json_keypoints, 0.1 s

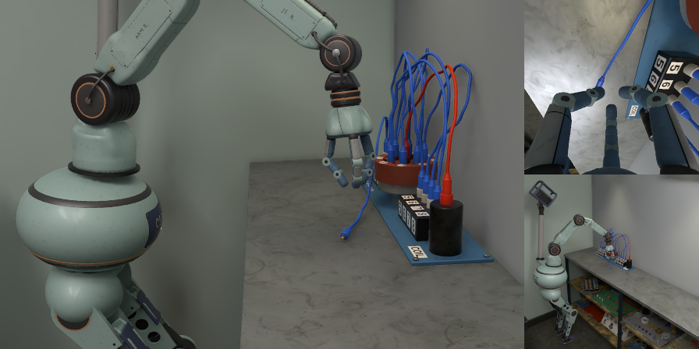R 511 -228 109, 7 -13 -99, 89 -44 12, 25, tips 0 -20 147, 18 10 146, -18 10 147. Base. Camera 331 -1387 432, 0 97 -25, 100 -1 -5
{"arm": {"points": [502.4, -213.4, 227.5, 490.7, -218.5, 106.1, 530.5, -238.3, 111.4], "thumb": [0.0, -20.1, 146.5], "index": [17.9, 10.2, 146.4], "middle": [-17.8, 9.8, 146.5]}, "base": [0.0, 0.0, 0.000]}

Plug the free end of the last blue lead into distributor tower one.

{"arm": {"points": [507.0, -237.8, 213.7, 482.9, -244.4, 94.2, 524.2, -262.1, 95.3], "index": [18.6, 10.2, 146.4], "middle": [-18.1, 9.9, 146.6]}}
